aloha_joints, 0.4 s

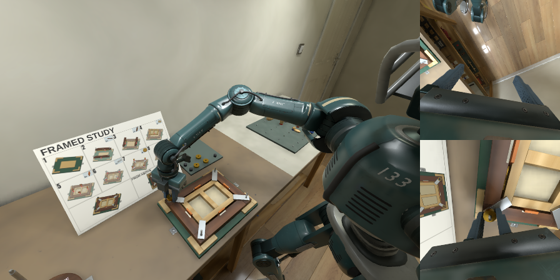R joints 97 18 -123 63 -68 67 155, 578 -153 858, 0 0 -100, -90 45 0, 27. L joints -19 123 29 123 120 -79 44, 349 290 1057, 0 0 -100, 0 100 0, 110. Torso joints 377. Base. Camera 482 296 1432, -6 -82 -57, -100 3 6
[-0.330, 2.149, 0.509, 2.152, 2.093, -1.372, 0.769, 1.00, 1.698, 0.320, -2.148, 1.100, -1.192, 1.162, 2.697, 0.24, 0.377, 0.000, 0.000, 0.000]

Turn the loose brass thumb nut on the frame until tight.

[-0.330, 2.149, 0.509, 2.152, 2.093, -1.372, 0.769, 1.00, 1.698, 0.320, -2.148, 1.100, -1.192, 1.162, 2.697, 0.38, 0.377, 0.000, 0.000, 0.000]
